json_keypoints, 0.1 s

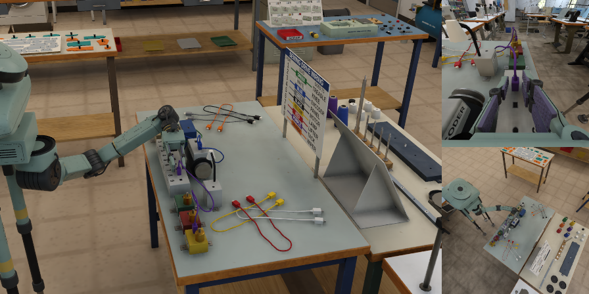R 686 144 87, 6 -93 -37, -100 -8 2, 26. Base. Camera 572 -1472 1060, 15 86 -49, 99 -16 1
{"arm": {"points": [678.5, 255.2, 131.7, 709.1, 145.8, 86.9, 663.2, 142.2, 87.9]}, "base": [0.0, 0.0, 0.000]}

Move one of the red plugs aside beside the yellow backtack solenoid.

{"arm": {"points": [678.2, 261.2, 137.3, 708.7, 151.6, 92.8, 662.9, 148.0, 93.8]}}
